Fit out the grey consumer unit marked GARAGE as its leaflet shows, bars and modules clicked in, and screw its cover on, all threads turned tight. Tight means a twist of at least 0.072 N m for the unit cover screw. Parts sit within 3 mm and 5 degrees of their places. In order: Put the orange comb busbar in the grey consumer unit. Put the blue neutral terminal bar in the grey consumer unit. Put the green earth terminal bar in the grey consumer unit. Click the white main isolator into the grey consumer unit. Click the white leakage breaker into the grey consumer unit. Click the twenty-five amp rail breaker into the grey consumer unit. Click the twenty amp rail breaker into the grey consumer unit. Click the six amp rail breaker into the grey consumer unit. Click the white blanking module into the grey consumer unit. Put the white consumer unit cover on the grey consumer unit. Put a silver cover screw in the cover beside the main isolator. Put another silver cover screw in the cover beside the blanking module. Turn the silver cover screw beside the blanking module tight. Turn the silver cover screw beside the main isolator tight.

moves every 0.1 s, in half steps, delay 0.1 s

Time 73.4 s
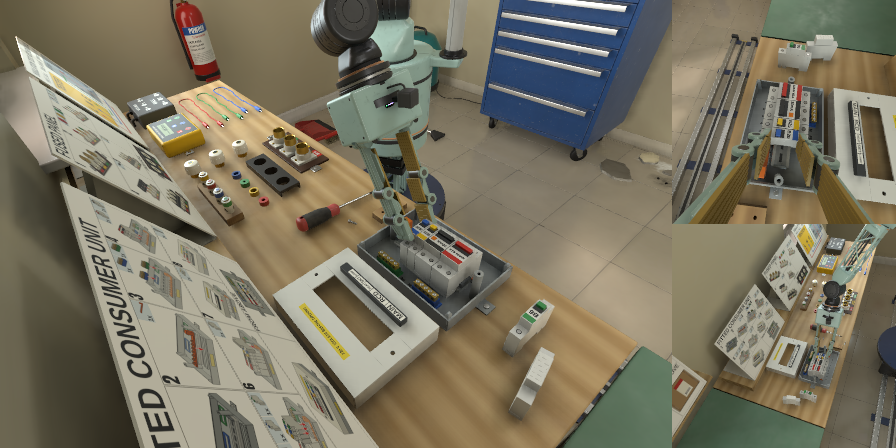C543 R521613369529588462421500439044e510446472

R502504499501500502512
R502502499
hold
hold
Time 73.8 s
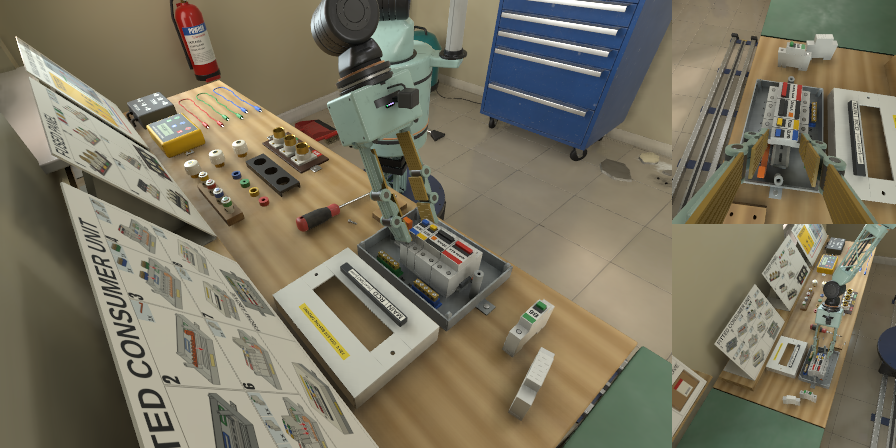C543 R521613369529588462421500439056e510446472

hold
hold
R508460488
R521424472503502500503
R543432448503502500503
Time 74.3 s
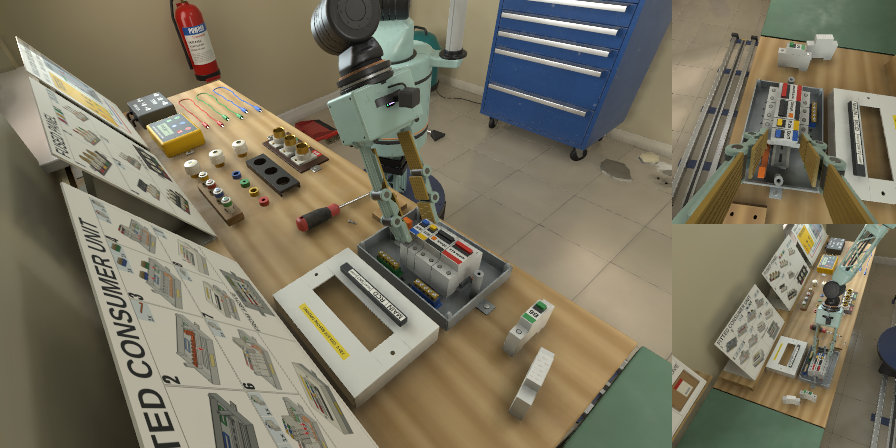C543 R522611368529588462421500439056e511445473

R558476422501500502500
R570502408501500502500
R571498407501500502504
R571500407
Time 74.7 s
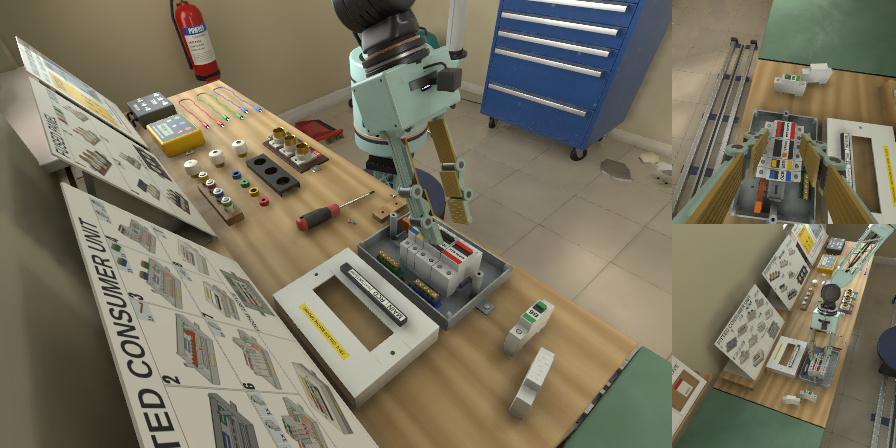C543 R535602351527590465420501440056e521449467

R570502408497502500505
R571502409
R568506412
R548530438497500500500
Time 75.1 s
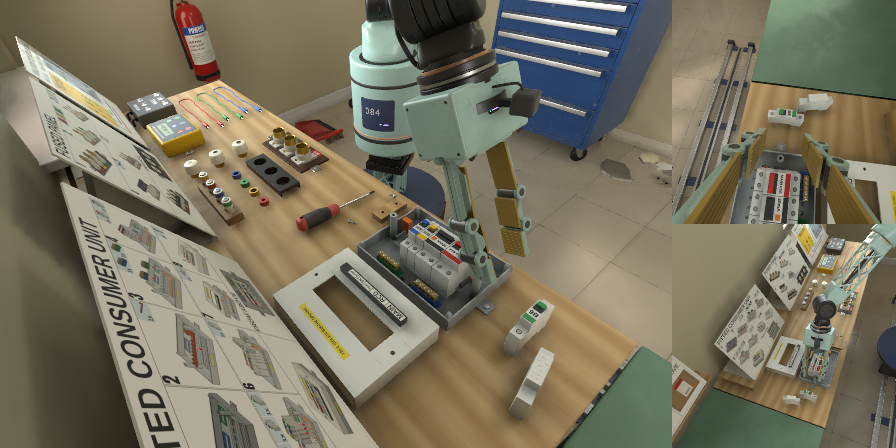C543 R547602334526590466420501440062e528457459

R528552467
R512542486
R503516495
hold
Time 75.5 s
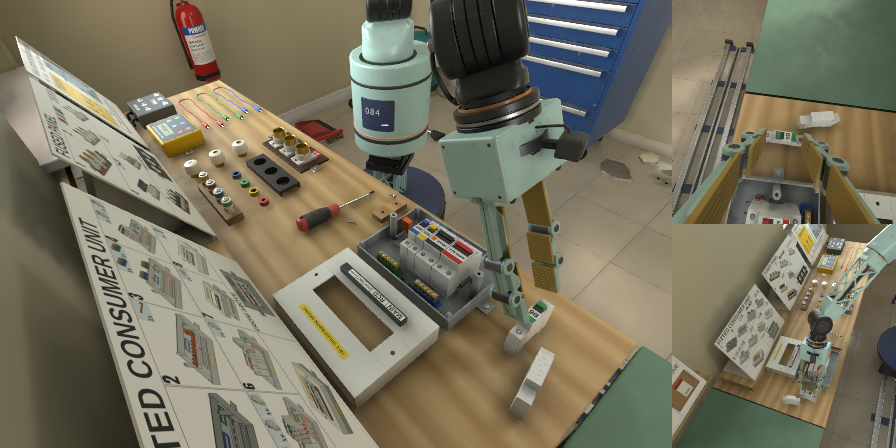C543 R554610325526591467420501440062e532466451

hold
hold
hold
hold
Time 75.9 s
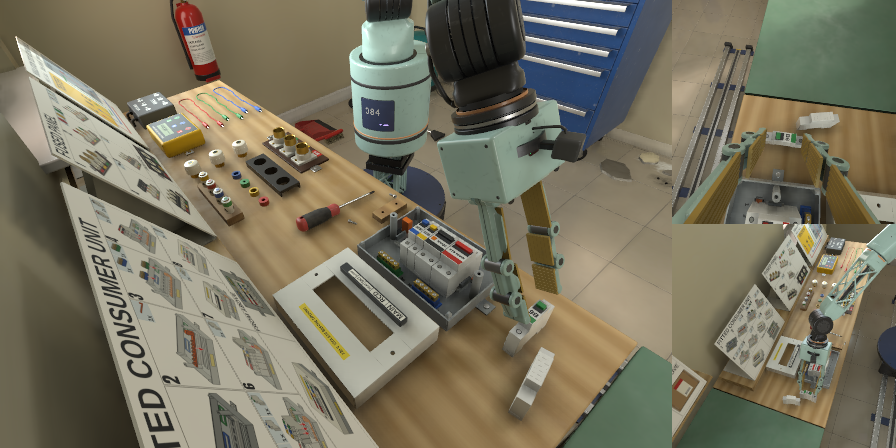C543 R554609325526590465420500440062e531466451

R501502502
hold
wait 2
R500512500
R499524498
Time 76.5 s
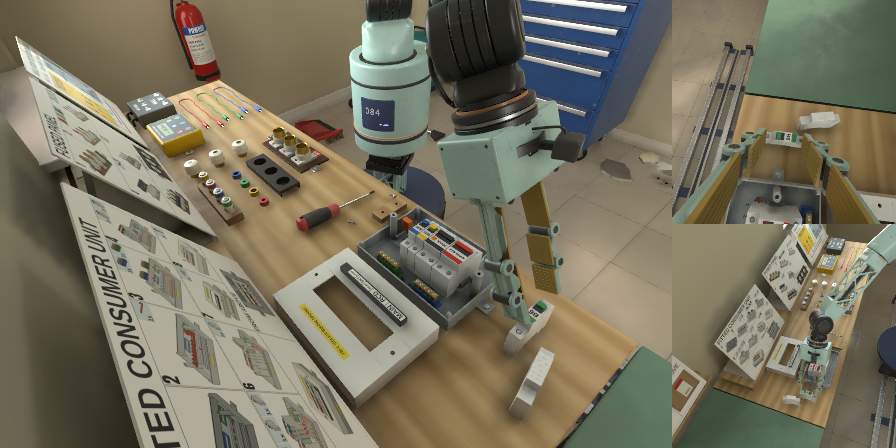C543 R554610325526590465420500440062e531466451

R499532498
R499528498
R500516500
hold
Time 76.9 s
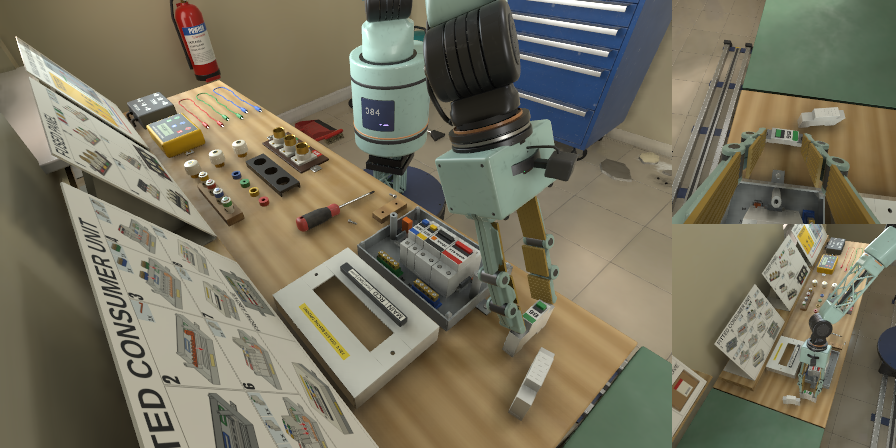C543 R554616325526590465420500440061e531469449

hold
R500500500500500500485
R500500500
hold
hold
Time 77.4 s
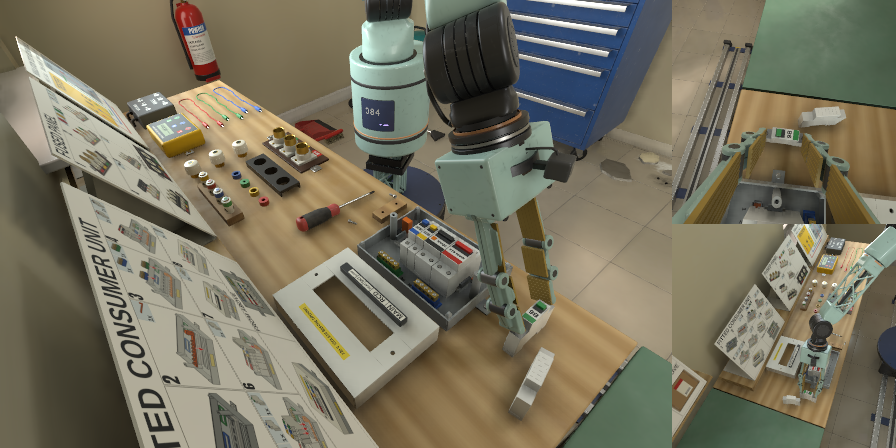C543 R554616325526590465420500440061e531469449

hold
hold
R500500500500500500484
hold
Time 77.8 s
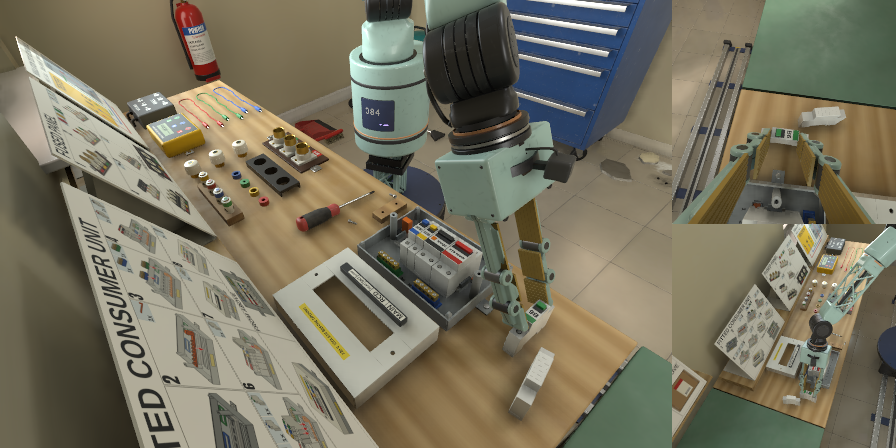C543 R554616325526590465420500440045e531469449

hold
hold
hold
hold
R493458508
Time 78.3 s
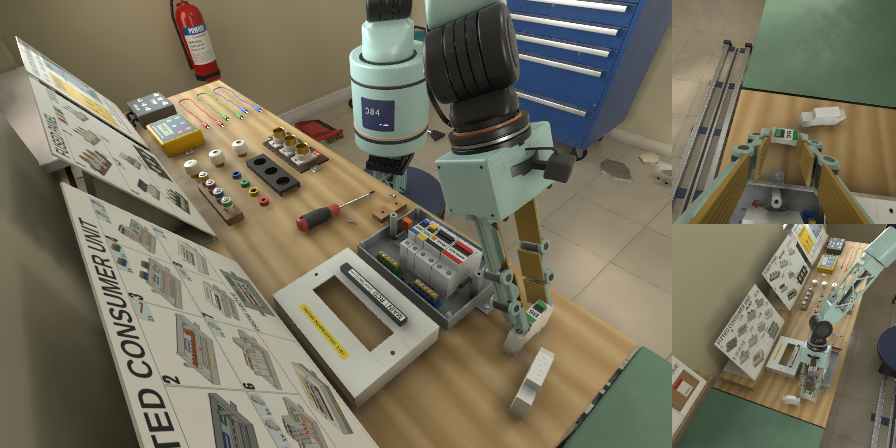C543 R554616325526590465420500440044e531469449

R485418520
R473396537
R464416547
R452440562
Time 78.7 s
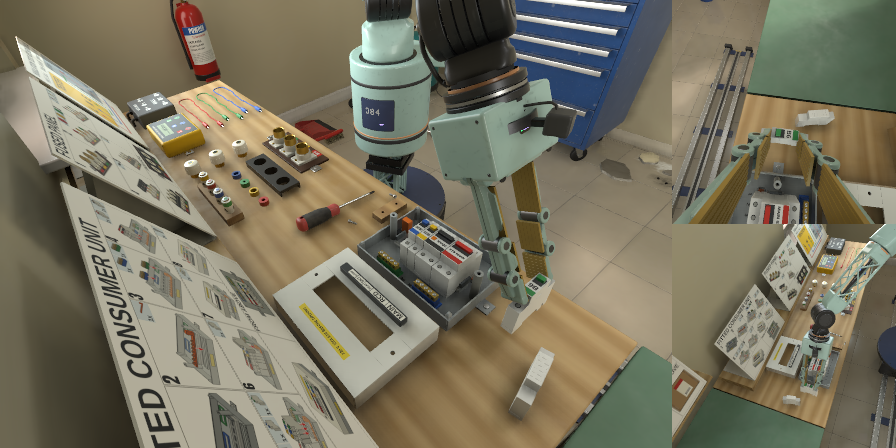C543 R551602329526590464420500440044e530459457

R442456575
R439476580
R437482584
R437486584
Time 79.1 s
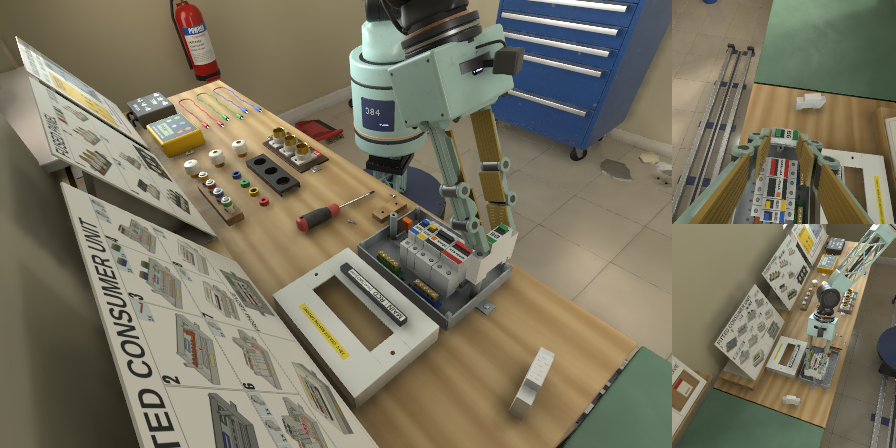C543 R540592344527589463420499440044e524446470

R435486586
R435486586
R438488583504498502500
R443508576
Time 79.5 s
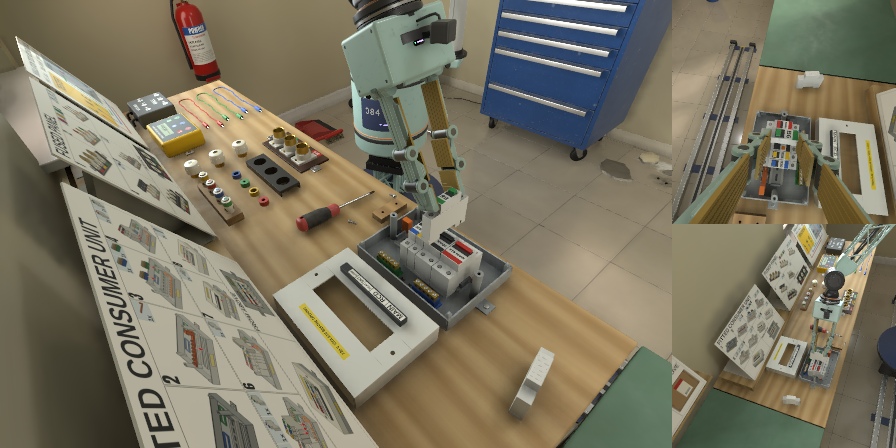C543 R526588362527589463420499440044e517437482

R453530563
R475560533
R493578508
R505582493
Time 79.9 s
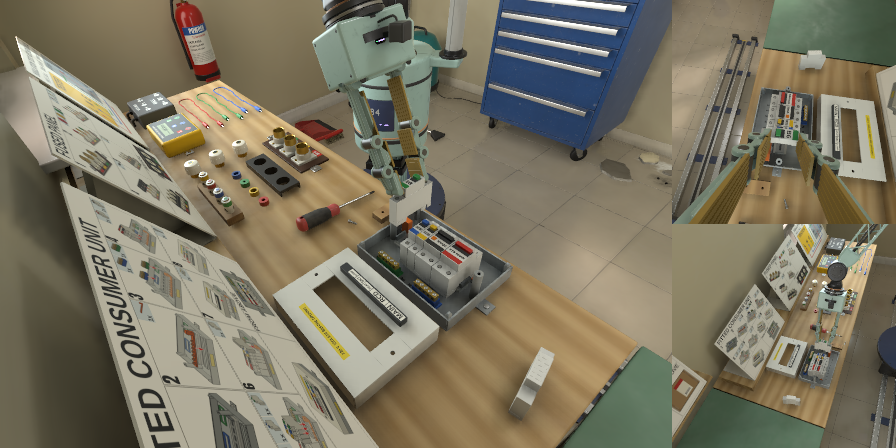C543 R517596374527589464420500440044e511437483

R507566492
R503536497
hold
hold
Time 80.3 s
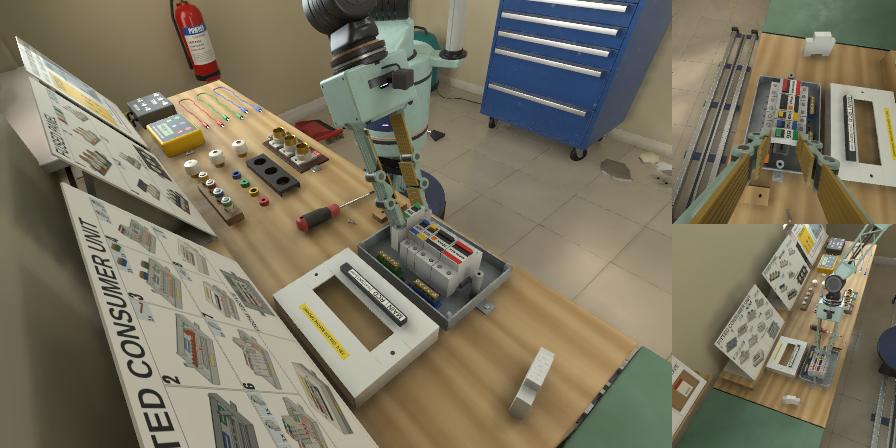C543 R518608373526590465420500440044e511441477

R500500500
hold
hold
R500506500
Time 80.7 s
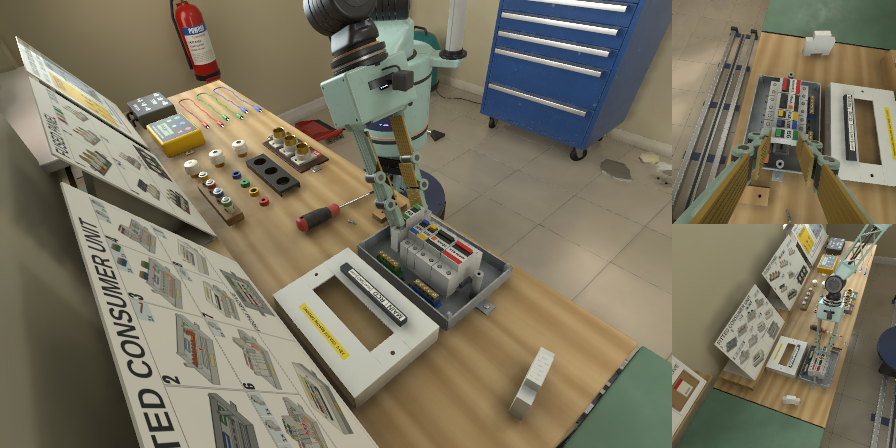C543 R518608373526590465420500440044e511441477

R502512499
R503518497
R503516497
R502514499
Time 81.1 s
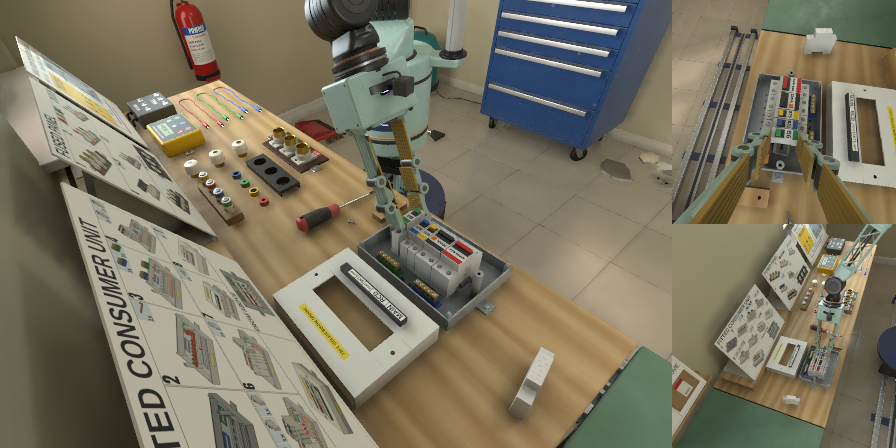C543 R518610373526590465420500440044e511443476

R502514499
R502514499
R500514500
R500516500
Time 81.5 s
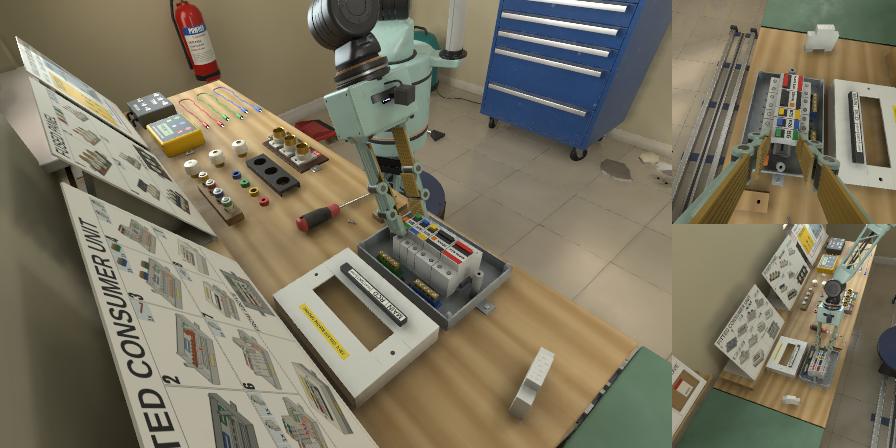C543 R518613372527590465420500440044e510444474

R500520500500500500500
R500522500
hold
hold
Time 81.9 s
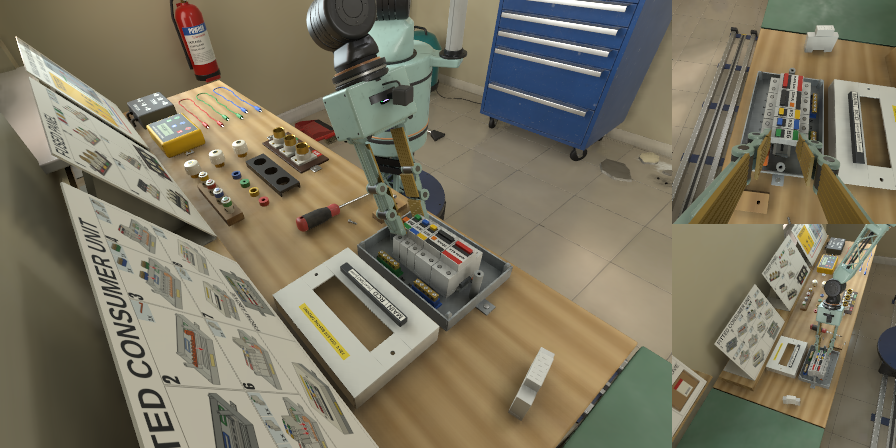C543 R518613372527589464420500440044e510445474

R500512500
R500504500501500502512
R500502500
hold
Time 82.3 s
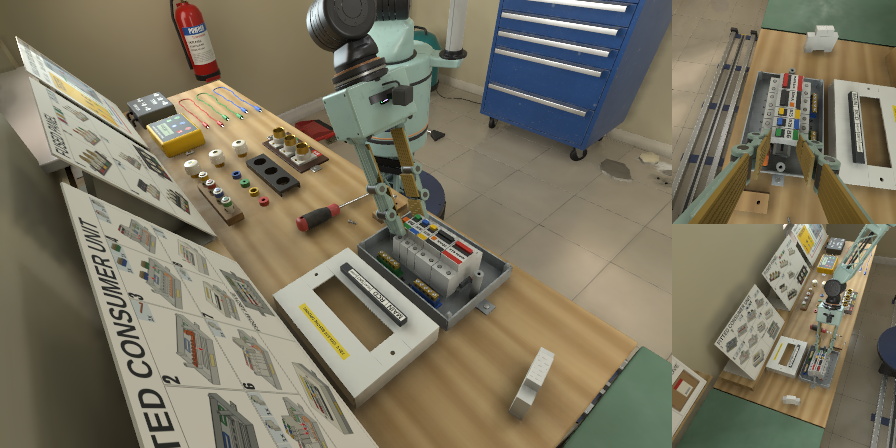C543 R518613372527589464420500440050e510444474

hold
hold
hold
R506460488500498500500
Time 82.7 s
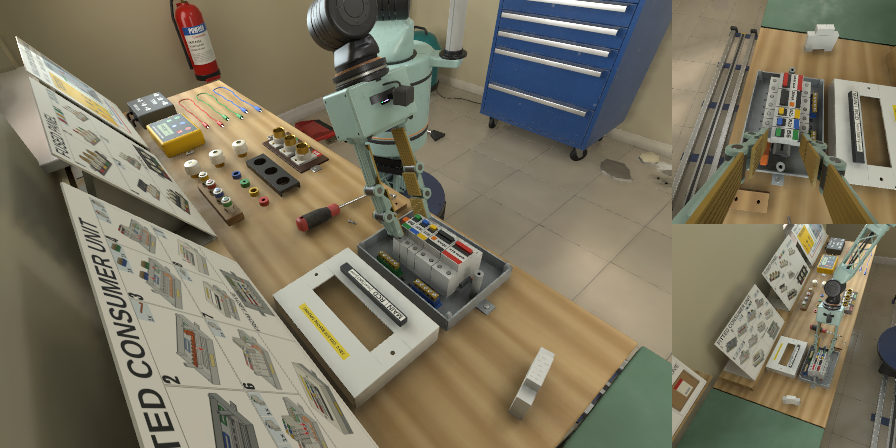C543 R518613372527590465420500440056e510444474

R513426472500496500500
R524436444501494502500
R535478413501492502503
R544502398502490499500
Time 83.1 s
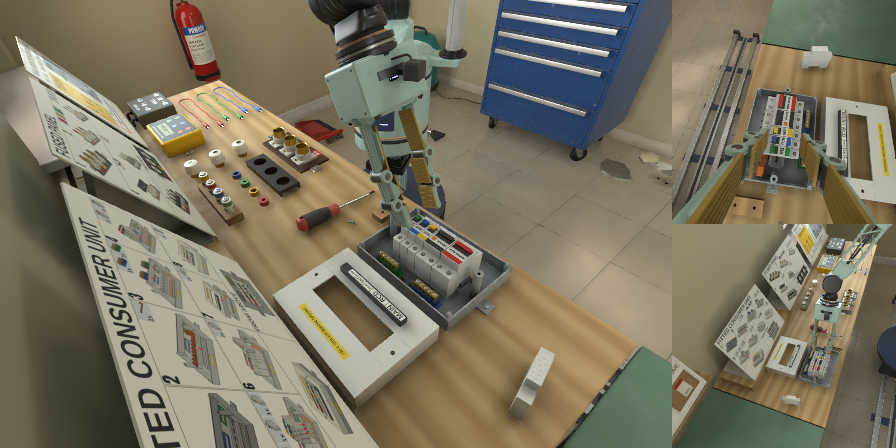C543 R522602364527590466422500437056e513442476

R544498398499492498500
R542500396496492498500
R544502398496492498500
R544500398494492499500
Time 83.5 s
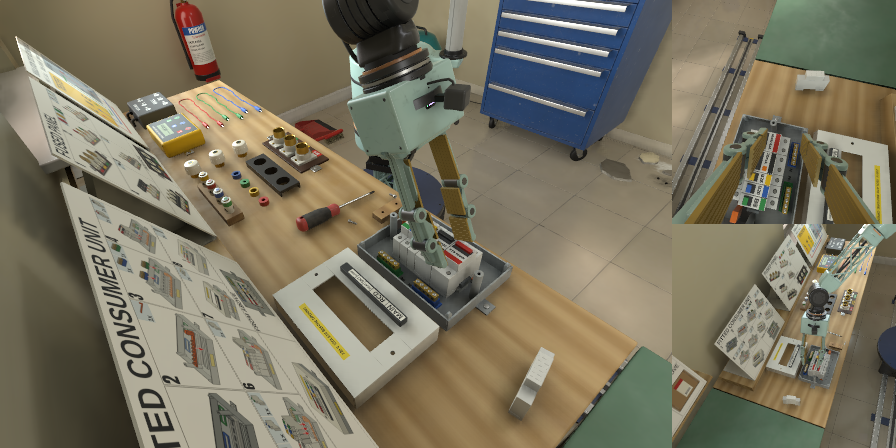C543 R532602340529591471427501431059e518456460

R546500398494492499500
R544502398496492498500
R542502396495492497503
R545502397493492498500
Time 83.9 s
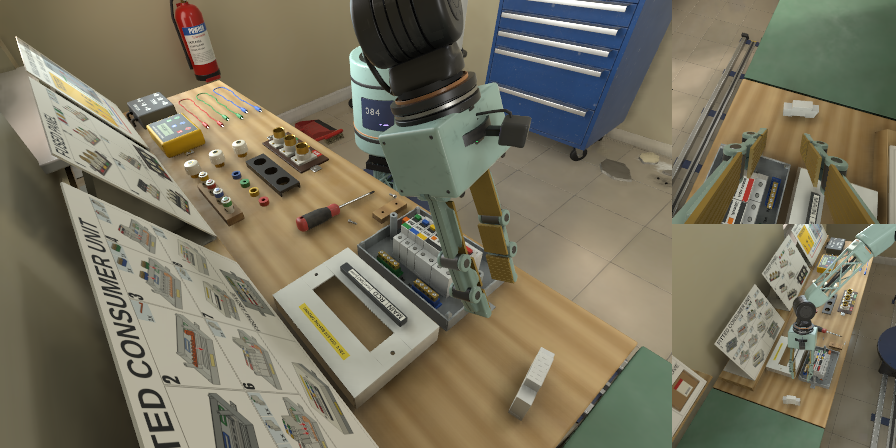C543 R539602321531591473431502427059e521467450

R543508404493492498500
R530532432
R517552463
R510538487493500498500
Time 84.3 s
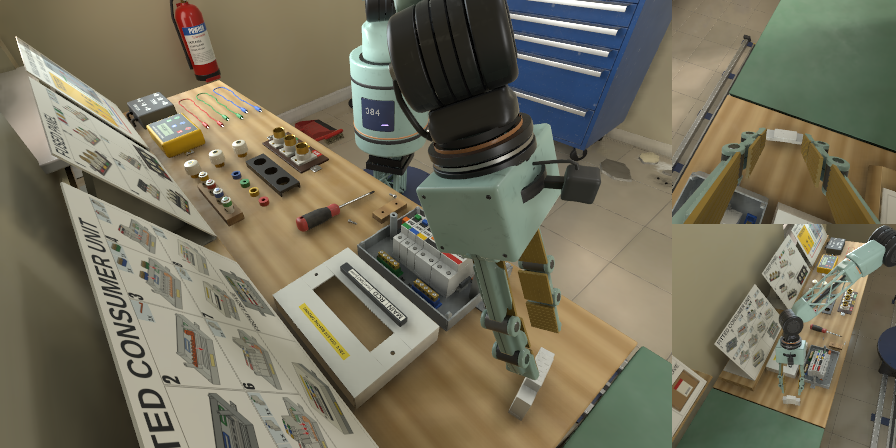C543 R546607305532591474435502424062e524486438

hold
hold
hold
R500516500
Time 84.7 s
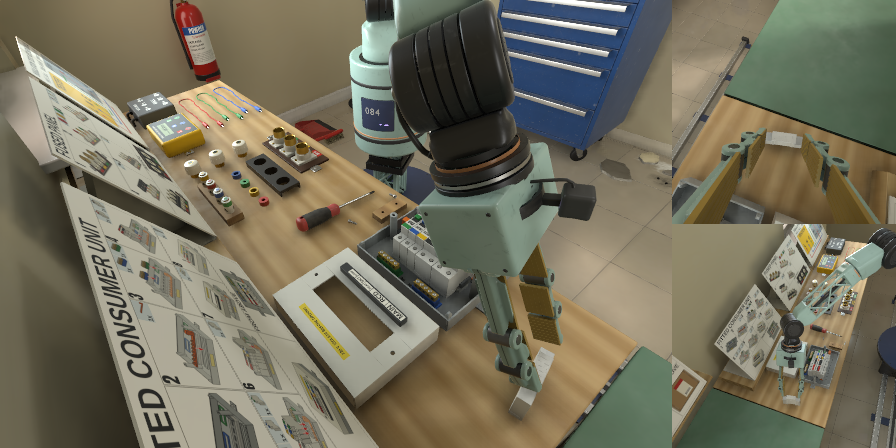C543 R547609304533590472435500424062e524488437

R500528500499500498500
R500534500
R499528498
R499516498
